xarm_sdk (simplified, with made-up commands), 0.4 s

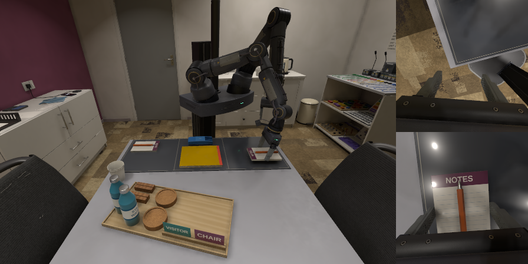R 499 -98 42, -15 -22 -96, -83 56 0, 104. L 369 93 133, 0 0 -100, -82 -58 1, 76. Base. Camera 982 -809 581, -74 49 -46, 56 83 -3
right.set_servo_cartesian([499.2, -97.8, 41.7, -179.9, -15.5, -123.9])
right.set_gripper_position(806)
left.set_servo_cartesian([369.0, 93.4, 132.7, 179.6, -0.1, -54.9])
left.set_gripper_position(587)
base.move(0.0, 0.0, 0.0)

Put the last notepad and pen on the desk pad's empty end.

right.set_servo_cartesian([497.6, -93.4, 22.2, -179.8, -15.0, -124.5])
right.set_gripper_position(850)
left.set_servo_cartesian([363.9, 95.9, 132.5, 179.6, 0.0, -54.9])
